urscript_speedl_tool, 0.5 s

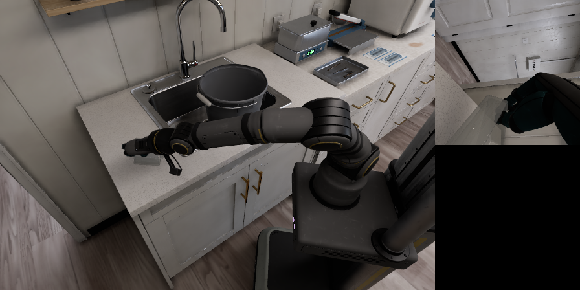R -257 556 507, -37 77 52, -93 -31 -21, 0, tips 13 34 104, 17 43 105, 2 43 104. Camera 1582, -2 72 69, 100 2 0

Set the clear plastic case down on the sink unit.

speedl(in_tool([0.105, 0.060, 0.032, -0.03, -0.21, -0.66]), a=5)
rq_move(255)
set_thumb([0.000, 0.000, 0.000])
set_index([0.000, 0.000, 0.000])
set_middle([0.000, 0.000, 0.000])
